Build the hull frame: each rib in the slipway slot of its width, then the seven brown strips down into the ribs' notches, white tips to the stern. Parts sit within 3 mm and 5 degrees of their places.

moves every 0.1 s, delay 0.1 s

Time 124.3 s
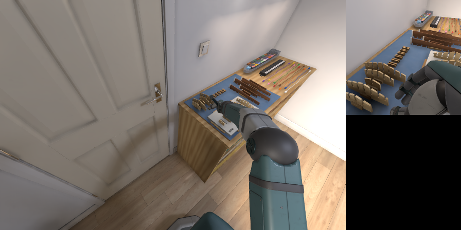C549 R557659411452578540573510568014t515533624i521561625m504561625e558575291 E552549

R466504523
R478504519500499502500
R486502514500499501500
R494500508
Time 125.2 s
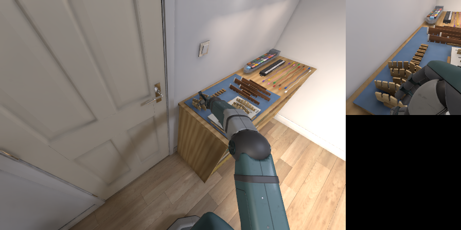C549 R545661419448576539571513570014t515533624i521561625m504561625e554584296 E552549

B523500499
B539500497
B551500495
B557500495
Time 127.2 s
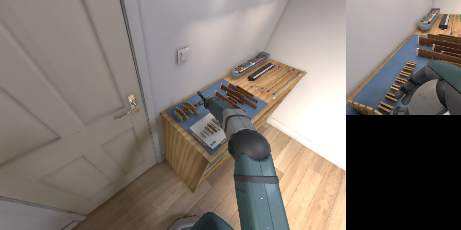C549 R542661418447575539570513571014t515532624i521561625m504561625e552583295 E552549

R491501497
R496500498
hold
hold
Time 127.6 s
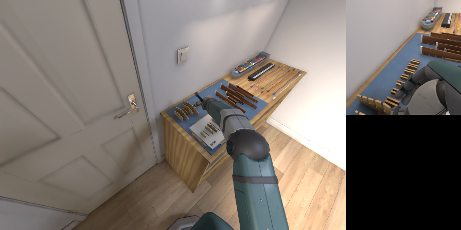C549 R539661417446575538569513571014t515532624i521561625m504561625e551582295 E552549

hold
R498503502
R496507505501499500500
R494511508
R493513510
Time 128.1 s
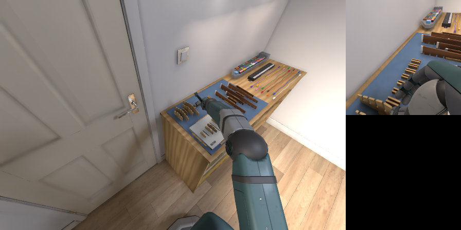C549 R538663418446575538569513572014t515533624i521561625m504561625e550586296 E552549

R493513509
R494511508500500501500
R496507505
R497504503t500504500i500495500m500495500
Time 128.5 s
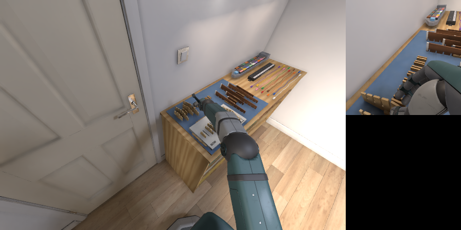C549 R535668422445574538568514572014t515532624i521561625m504561625e549592298 E552549

R499502502
Ri500495500m500495500
R500501501t500503500i500495500m500495500
Rt500503500i500495500m500495500
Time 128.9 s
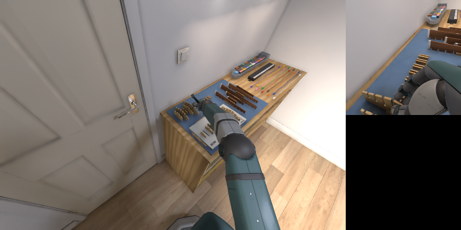C549 R535669423445574538568514572006t515536624i521557625m504557625e549594299 E552549

Rt500503500i500495500m500495500
Rt500502499i499498499m500500499
Rt501506498i499497498m500499499
Rt501508497i499497498
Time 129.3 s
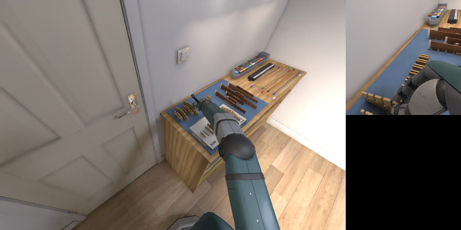C549 R535669423445574538568514572002t515536625i521553626m504553626e549594299 E552549

Rt501508498i500495498m500497499
R500496499
R501492498
R503484496
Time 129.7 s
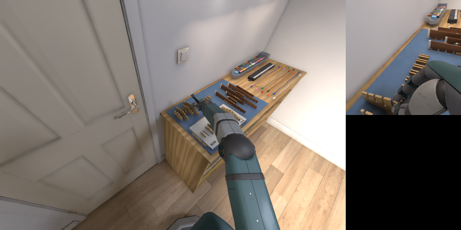C549 R535668423445574538568514572001t515538624i521553625m504554625e549594299 E552549

R505476495
R507467493500500499500
R512462491499500499500
R523462490499501498500
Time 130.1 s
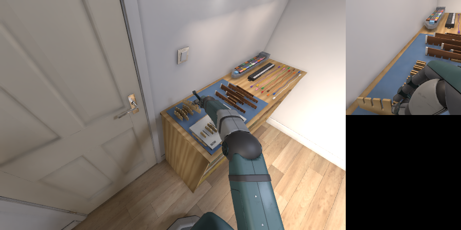C549 R537657421446575538568513572000t515538624i521553625m504554625e551583295 E552549

R534468490499502497500
R543481492499502496500
R549491494499502495500
R551497496499502495500
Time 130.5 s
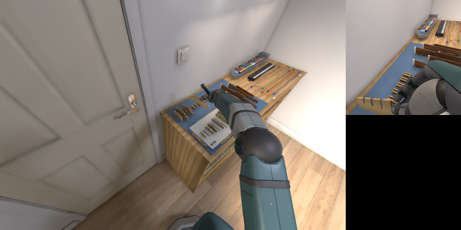C549 R549647417450577539571511570000t515538624i521553625m504554625e555576292 E552549

R552499496499502495500
R552499496499503495500
R552499496499503495500
R553499495499503495500
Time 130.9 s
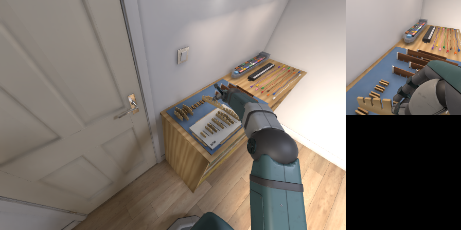C549 R570646416457581540574506567000t515538624i521553625m504554625e563576291 E552549

R553499495499502495500
R553499495499502495500
R551502496499502495500
R545510496499502496500
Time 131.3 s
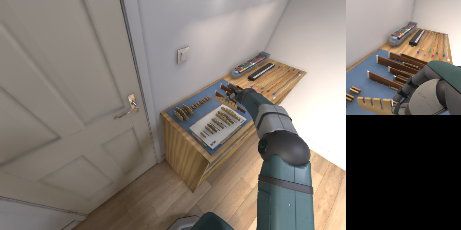C549 R592646415464584540576502565000t515538624i521553625m504554625e571578290 E552549

R537518497499502496500
R523524498
R510524499
R502518499
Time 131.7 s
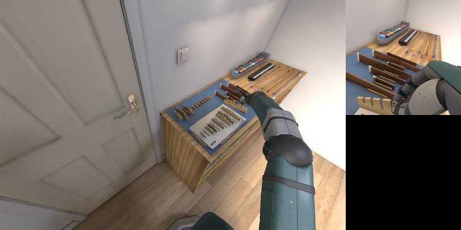C549 R607654414469587539578499563000t515538624i521553625m504554625e577586292 E552549

R501511499
R501505499
hold
hold
